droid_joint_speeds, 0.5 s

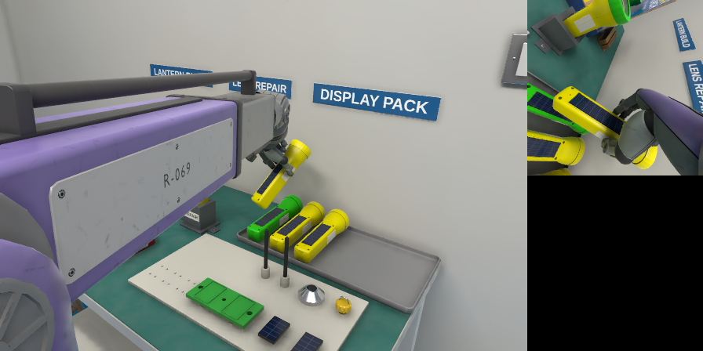R joints -25 86 167 8 -39 -66, 767 336 160, 55 -23 -80, 29 95 -8, 35, tips 15 22 122, 24 72 123, 6 72 123, -8 28 65, -17 31 57. Torso joints 689. Base. Camera 83 -202 490, 70 61 -37, 67 -75 2

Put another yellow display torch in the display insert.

[-0.39, -0.06, -0.006, -1.29, 0.50, 1.19, 0.78, 0.000, 0.000, 0.000, 0.000, 0.000, 0.000, 0.000, 0.000, 0.000, 0.000, 0.000, 0.000, 0.000, 0.000, 0.000, 0.000, 0.000, 0.000, 0.000]
